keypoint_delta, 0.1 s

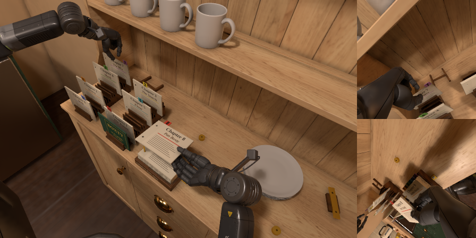R 26 573 365, -74 -5 67, 4 99 13, 0, tips 16 39 125, 21 56 125, 4 54 125, -12 50 122, -27 51 109. L -233 515 770, 5 100 7, -59 9 -80, 5, tips 15 -33 124, 16 -61 126, 7 -44 74, -10 -40 66, -22 -39 59. Base. Camera 726, 2 76 65, 100 -3 0

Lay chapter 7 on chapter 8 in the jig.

R500500500500504501500495500t500516494i499491497m500497499r500498499l500500500 L486507528497501499502500506t500500500i500500500m500500500r500500500l500500500 B500500500
